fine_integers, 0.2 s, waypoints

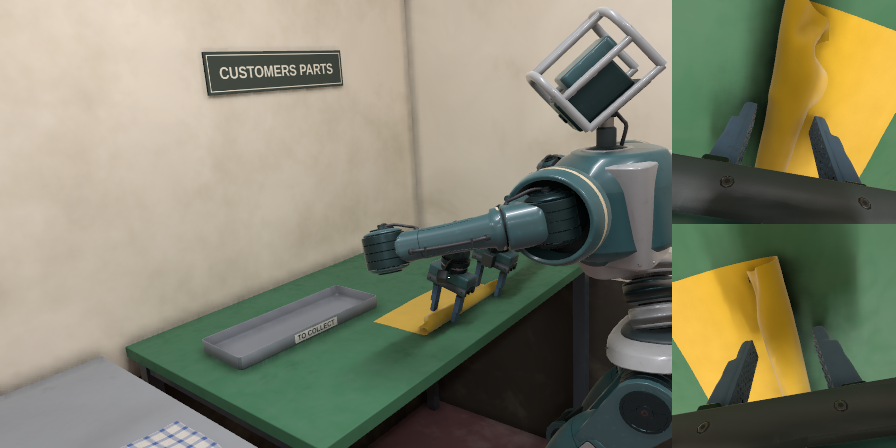R 376 -121 27, 28 -1 -96, -96 2 -28, 54. L 382 89 28, 27 1 -96, 96 -2 27, 52. Base. Camera -351 1195 571, 68 -70 -22, -73 -68 -10
37560,-12087,2741,-20508,20956,-2946,5354,38224,8855,2816,21073,20616,3006,5169,0,0,0

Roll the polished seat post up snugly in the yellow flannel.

37694,-12034,2514,-20079,20529,-3600,2354,38339,8820,2490,20629,20208,3625,2369,0,2,-2
